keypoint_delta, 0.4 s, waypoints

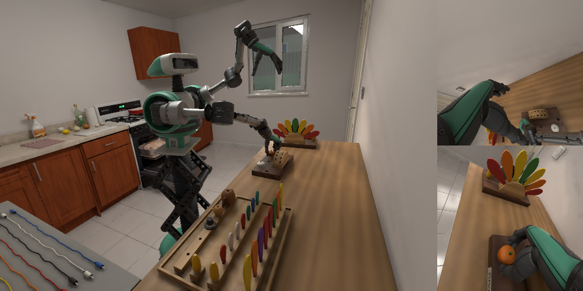R 285 472 1147, -3 100 1, 88 2 47, 39, tips 16 17 125, 24 72 126, 6 71 125, -11 43 56, -22 42 51. L 222 9 1007, 0 100 0, -97 0 24, 96, tips 15 12 123, 21 -106 124, 4 -106 125, -13 -107 122, -28 -104 102. Base. Camera 1402, -3 33 94, 100 8 0

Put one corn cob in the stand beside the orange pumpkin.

R497466496486500491518500508t500493500i500510500m500512500r500497508l501498507 L499500499501500501501500501 B500500500
